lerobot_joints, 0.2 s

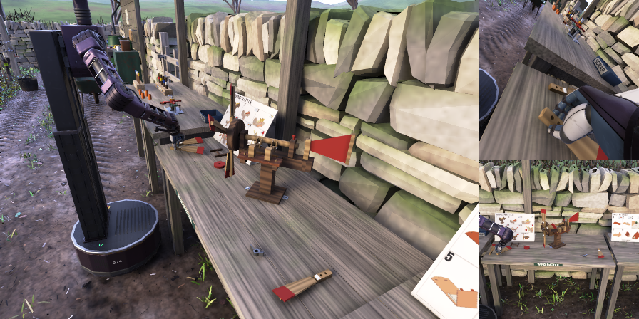R joints 27 53 -65 85 93 -34 -62, 394 -201 36, 0 0 -100, 37 93 0, 12, tips 13 26 104, 20 51 105, 7 51 105, -8 33 51, -17 33 47. Torso joints 808. Base. Camera 266 -1545 617, 31 84 -44, 94 -33 3
{"j1.pos": 27.0, "j2.pos": 53.0, "j3.pos": -65.3, "j4.pos": 85.0, "j5.pos": 92.6, "j6.pos": -34.3, "j7.pos": -61.6, "grip.pos": 15, "thumb_x.pos": 12.6, "thumb_y.pos": 25.7, "thumb_z.pos": 104.2, "index_x.pos": 19.7, "index_y.pos": 50.6, "index_z.pos": 105.1, "middle_x.pos": 6.6, "middle_y.pos": 50.8, "middle_z.pos": 105.3, "ring_x.pos": -7.8, "ring_y.pos": 33.2, "ring_z.pos": 51.3, "little_x.pos": -17.1, "little_y.pos": 32.7, "little_z.pos": 46.6, "t1.pos": 807.6, "forward.pos": 0.0, "left.pos": 0.0, "turn_left.pos": 0.0}

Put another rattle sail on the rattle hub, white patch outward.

{"j1.pos": 30.8, "j2.pos": 58.2, "j3.pos": -65.5, "j4.pos": 92.8, "j5.pos": 86.6, "j6.pos": -37.4, "j7.pos": -53.5, "grip.pos": 0, "thumb_x.pos": 14.8, "thumb_y.pos": 49.6, "thumb_z.pos": 95.0, "index_x.pos": 17.7, "index_y.pos": 39.6, "index_z.pos": 101.3, "middle_x.pos": 4.4, "middle_y.pos": 38.7, "middle_z.pos": 99.3, "ring_x.pos": -7.8, "ring_y.pos": 33.3, "ring_z.pos": 49.7, "little_x.pos": -17.1, "little_y.pos": 32.6, "little_z.pos": 45.7, "t1.pos": 807.6, "forward.pos": 0.1, "left.pos": 0.0, "turn_left.pos": 0.0}
